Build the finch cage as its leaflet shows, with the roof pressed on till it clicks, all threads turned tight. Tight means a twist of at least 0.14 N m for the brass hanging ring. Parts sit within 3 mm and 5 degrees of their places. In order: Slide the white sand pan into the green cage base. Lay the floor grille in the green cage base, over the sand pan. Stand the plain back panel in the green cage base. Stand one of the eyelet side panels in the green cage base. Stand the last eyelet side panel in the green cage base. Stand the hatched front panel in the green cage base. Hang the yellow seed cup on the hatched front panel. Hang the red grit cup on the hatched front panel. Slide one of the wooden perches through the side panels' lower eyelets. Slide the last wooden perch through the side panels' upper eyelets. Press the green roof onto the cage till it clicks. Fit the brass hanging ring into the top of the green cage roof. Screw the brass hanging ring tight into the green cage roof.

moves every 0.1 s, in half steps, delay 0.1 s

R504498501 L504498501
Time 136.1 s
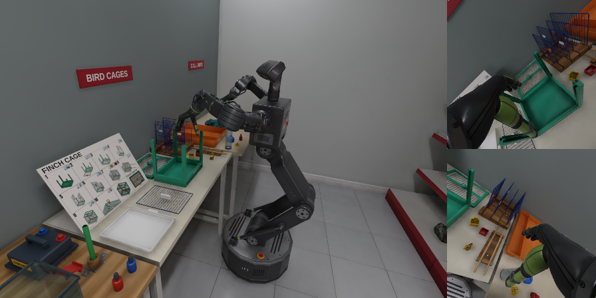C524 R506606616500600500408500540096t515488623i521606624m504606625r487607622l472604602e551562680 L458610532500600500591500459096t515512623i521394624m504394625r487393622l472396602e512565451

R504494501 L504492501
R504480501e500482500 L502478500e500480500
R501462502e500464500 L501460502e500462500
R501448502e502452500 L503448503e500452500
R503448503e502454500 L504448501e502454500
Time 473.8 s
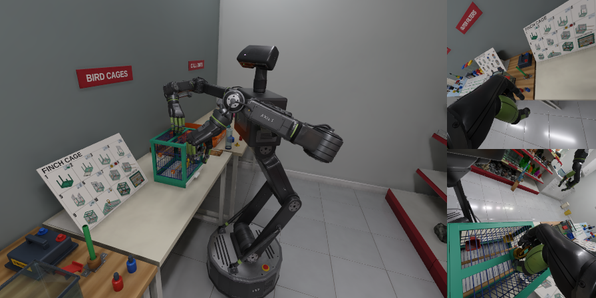C524 R446608534495600499548502412029t515525624i521569625m504569625r487570621l473572609e463564623 L485591411500600500597500522010t515471625i515436626m506457574r491460566l478461560e579569401

Rt500504500i500496500m500496500r500496500l500495500
Rt500502500i500496500m500495500r500496500l500495500
Rt500499500i500495500m500495500r500496500l500495500
Ri500495500m499500500r500496500l500495500
Rt500506498i500499499m500499499r500494500
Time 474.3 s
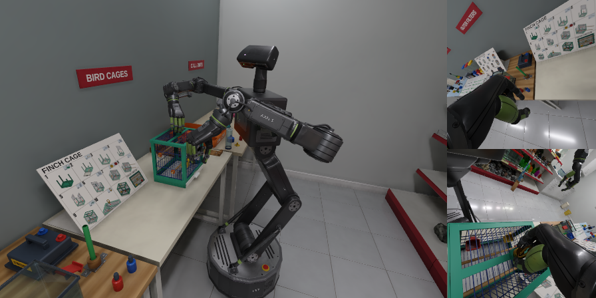C524 R446608534495600499548502412022t515526625i521564626m504564626r487564621l472564609e463564623 L485591411500600500597500522010t515471625i515436626m506457574r491460566l478461560e579569401

Rt501514497i500497499m500498499
hold
Ri499496499
R502498500500514500500t501512497i499494498m500496499
R502498499498554501500t501510497e522482530
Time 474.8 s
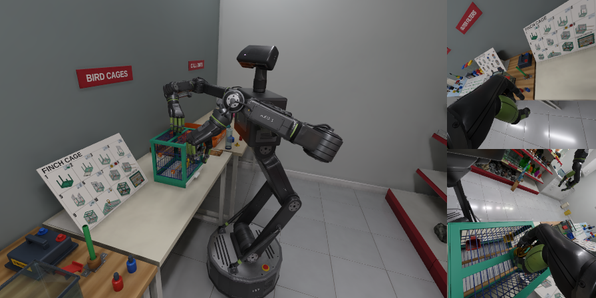C524 R446608535495600499547502412020t515530624i521564625m504564625r487559621l472562609e463564624 L485591411500600500597500522010t515471625i515436626m506457574r491460566l478461560e579569401

R502498499496584501500t501513496i500493498m500496498
R502496500494588501500e535462537
R502496500494582501500
R500496498496578499500t501514496i499492497m500495498
R500496498494578499500t501512497i499493498
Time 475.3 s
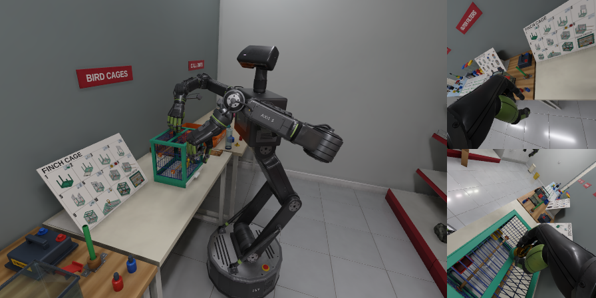C524 R446608535494600499479498402019t515530624i521564625m504564625r487559621l472562609e471555632 L486591411500600500597500522010t515471625i515436626m506457574r491460566l478461560e578569401

R500496498494576501500t501514496i499492497e502462484
R500494498496578501500t501515496
R499494498496584499500i500491497m501494498l500499500
R498494500496588499500i500491498e473466438
R498494500496596501500t502516495
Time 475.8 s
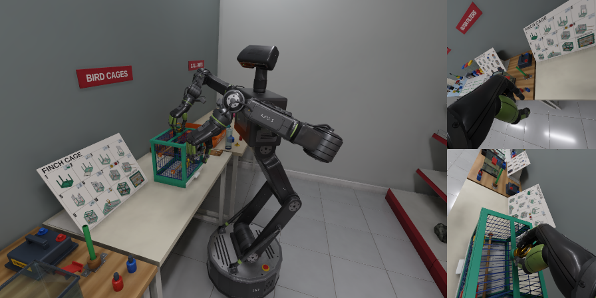C524 R446609534496600499419496442018t514530624i521563625m504564625r487559621l472561609e468546623 L485591411500600500597500522010t515471625i515436626m506457574r491460566l478461560e578569401

R498494500496604501500e465462397
R498496500494608501500
R498496501496608499500e475474387
R497496503496608499500
R499494504496608499500t504516496e494476402
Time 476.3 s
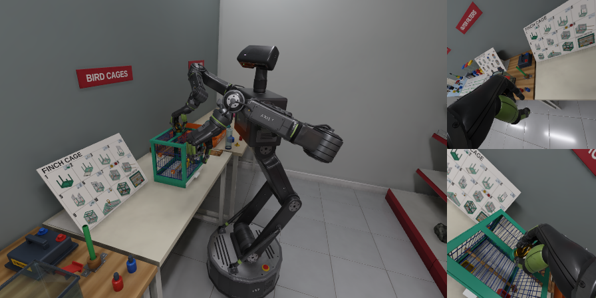C524 R445609534495600498405496532018t514530624i522563625m504564625r487559621l472561609e460540597 L485591411500600500597500522010t515471625i515436626m506457574r491460566l478461560e578569401

R499496504496608499500e512460406
R499496504498596500500e519456420
R501494504498556500500
R501494504499520498500
R501496504
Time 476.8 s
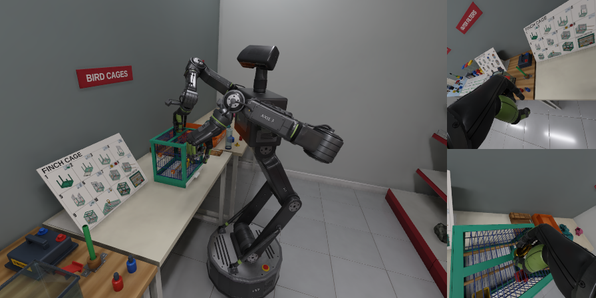C524 R445609534494600499451498587018t515530624i522563625m504564625r487559621l472561609e463533582 L485591411500600500597500522010t515471625i515436626m506457574r491460566l478461560e578569401

hold
Rt502510497i499495498m500496498
Rt500503500i500499500m500499500
Rt500499500i500501500m500502500r500502500l500502500
Rt500497500i500503500m500504500r500504500l500504500
R501496502500500500500t500496500i500504500m500504500r500505500l500505500
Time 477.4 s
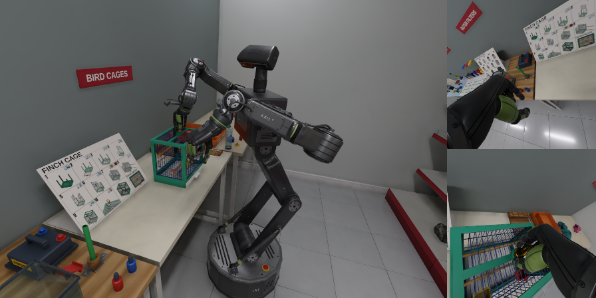C524 R445608534495600499452498588022t515528625i522564626m504565626r487560621l472562609e462533582 L485591411500600500597500522010t515471625i515436626m506457574r491460566l478461560e578569401

hold
hold
Rr500505500l500506500
R503500503500486500500t500494500i500507500m500506500r500511500l500512500
R503500503502448500500t500493500i499508500m500507500r500511500l500511500e507490524
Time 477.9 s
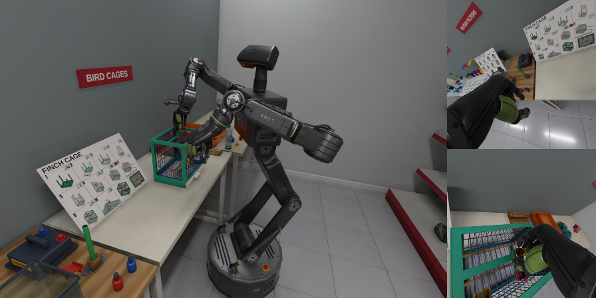C524 R445608534495600499448498586031t515524625i522569626m504570626r487569621l472572610e463533583 L485591411500600500597500522010t515471625i515436626m506457574r491460566l478461560e579568401

R501498502504412501500
R503496503506396501500
R506496501506394501500e511502583
R504498501506396501500
R503500503506396501500e517522603
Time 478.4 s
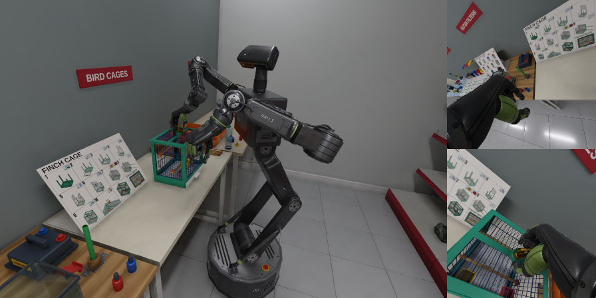C524 R445608534495600499401495512043t514518625i521576626m504576626r487576621l472578609e466533602 L485591411500600500597500522010t515471625i515436626m506457574r491460566l478461560e578569401

R503500503504394499500
R503498503504396499500e529536603
R503500505504408501500
R503500505504418501500e528514558
R503500505504424499500
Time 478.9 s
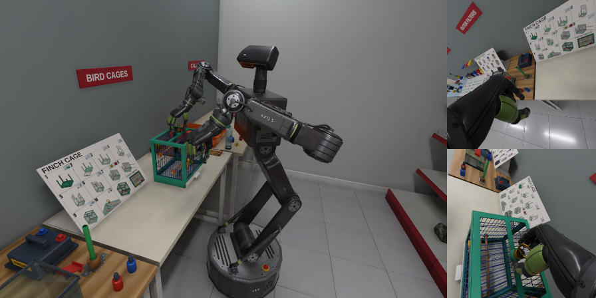C524 R446609534495600500428496430043t514518625i521576626m504576626r487576621l472578609e472540625 L485591411500600500597500522010t515471625i515436626m506457574r491460566l478461560e579569401

R499498504502428500500
R500498502502432500500e496544526
R499498504504432501500e483568521
R501500506504428501500e475580509
R503500507504424501500e472584498
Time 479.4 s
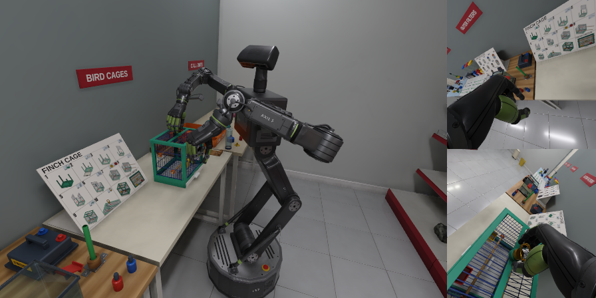C524 R446608534495600500485499401043t514518625i521576626m504576626r487576621l472578609e471553631 L485591411500600500597500522010t515471625i515436626m506457574r491460566l478461560e579569401

R503500505504416501500
R503500505504406501500
R501498502502422500500
R502498500502460500500
hold
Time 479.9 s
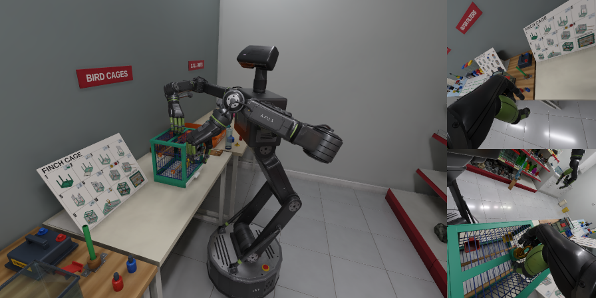C524 R446608534495600499549502413043t514518625i521576626m504576626r487576621l472578609e463563623 L485591411500600500597500522010t515471625i515436626m506457574r491460566l478461560e578569401

hold
Rt501505499i500498499m500499499r500497500l500497500
Rt501511498i500495499m500497499
Rt501505499i500498500m500499500
Rt501508499i500496500m500498500
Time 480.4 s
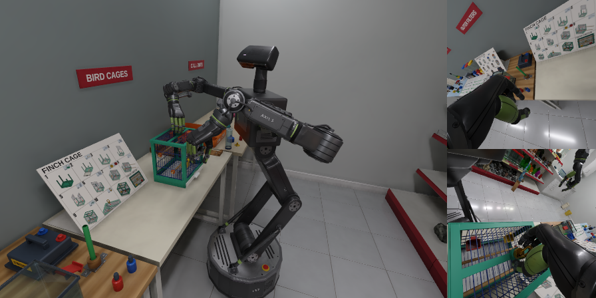C524 R446608535495600499549502413032t515526623i521572625m504574625r487573621l472575609e463563623 L485591411500600500597500522010t515471625i515436626m506457574r491460566l478461560e579569401

Rt500495501i500501500
Ri500501500
Rt499494501
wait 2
Rt500506500i500496500m500496500r500496500l500496500
hold
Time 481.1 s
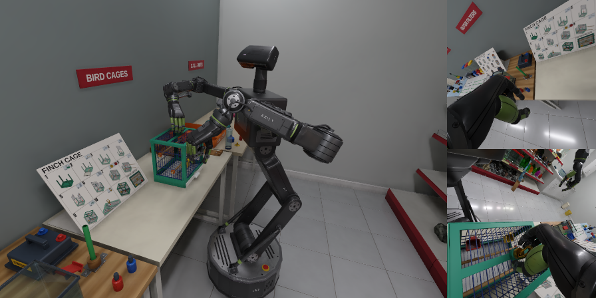C524 R446608534495600499549502413037t515521625i521573625m504572625r487573621l472575609e463563623 L485591411500600500597500522010t515471625i515436626m506457574r491460566l478461560e579569401

Ri500496500m500496500r500496500l500495500
Rt500505500i500496500m500496500r500496500l500495500
Rt500504500i500496500m500496500r500496500l500495500
Rt500499500i500496500m500496500r500496500l500494500
Ri500496500m500496500r500496500l501494500
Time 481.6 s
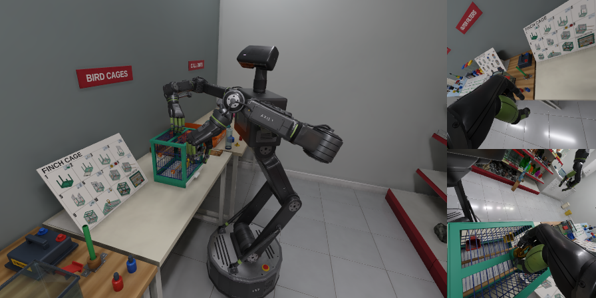C524 R446608535495600499549502413023t515528625i521566625m504565625r487566621l472567609e463563623 L485591411500600500597500522010t515471625i515436626m506457574r491460566l478461560e579569401

Ri500496500m500496500r500496500l501494500
Ri500501500m500495500r500496500l500494500
Rt500506499i500499500m501500500r500496500l500499500
Rt501512497i500496498m501500499
Ri500495499
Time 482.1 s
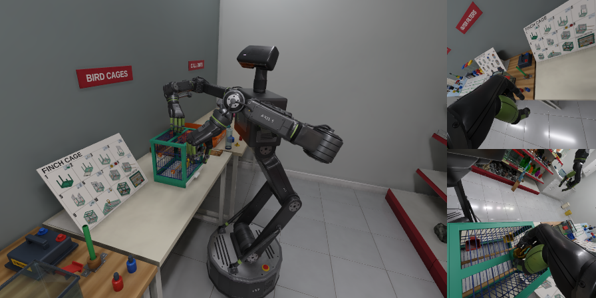C524 R446608534495600499549502413022t515527624i521564625m504563626r487560621l472560610e463563623 L485591411500600500597500522010t515471625i515436626m506457574r491460566l478461560e579569401

R503498503498522500500t501508498i500496499m500498499
R504498501496562501500t501508499i500495499m500496499
R504498501496586501500t501510498i500494499e536470547
R502496500494588501500i499494498
R502496500494582499500t502513497i499492498m500494498r500499500l500499500e524464520
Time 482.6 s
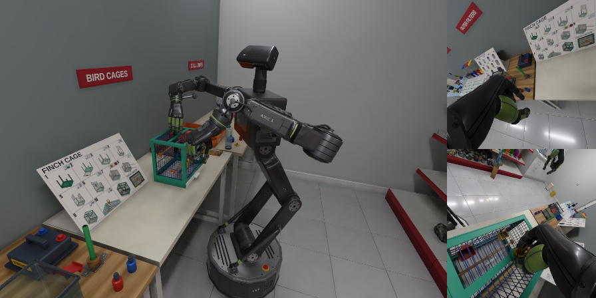C524 R446608535494600500505500400019t515529624i522564626m504564625r487559621l473561610e469558631 L485590411500600500597500522010t515471625i515436626m506457574r491460566l478461560e579568401

R502496499496578499500t502514496i499491497
R500496498496576499500t502515495i500490497
R500496498496578501500e499462485
R500496500496580501500
R500494500496584501500t502515496i499491497e480466454
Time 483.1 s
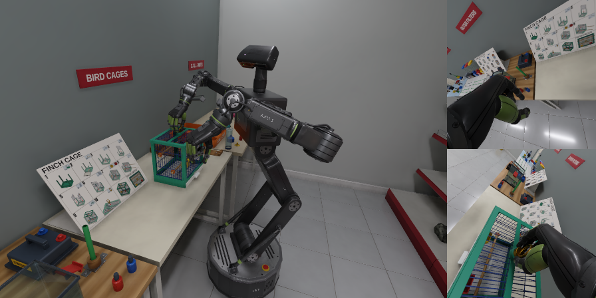C524 R446609534495600500438497421018t515530624i522563625m504563625r487558621l472560610e470550629 L485591411500600500597500522010t515471625i515436626m506457574r491460566l478461560e579569401

R500494498494590501500
R498494500494598501500e467462414
R498496500494604499500
R498494501496608499500e469468388
R500496502496608499500
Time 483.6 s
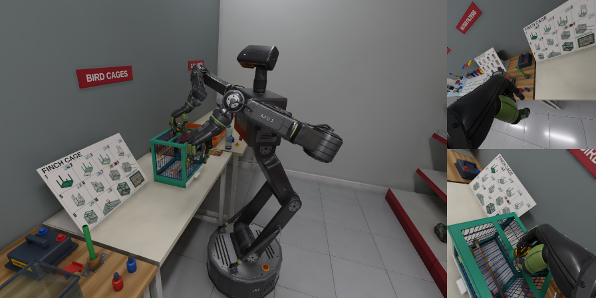C524 R446609534495600499400495497018t515530624i521563625m504563625r487558621l472560610e462542607 L485591411500600500597500522010t515471625i515436626m506457574r491460566l478461560e579569401

R500496502496608499500e483484397
R499496504496606499500e500466402
R501496504496606499500e518446406
R501496504496588499500e524450425
R501494504498548500500
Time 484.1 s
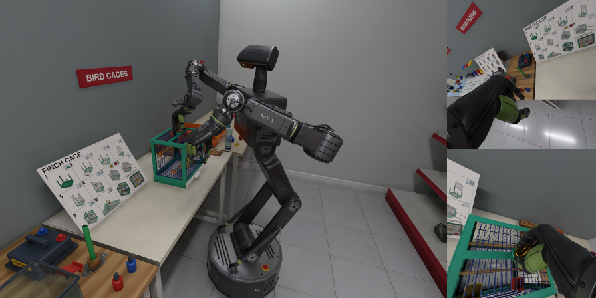C524 R445609534494600499441497580018t514530624i522563625m504563625r487558621l472560610e463532583 L485591411500600500597500522010t515471625i515436626m506457574r491460566l478461560e579568401

Rt504515495m500493497
hold
hold
R501496502t502509498i499495499m501497499
Rt500501500i500499500m501500500
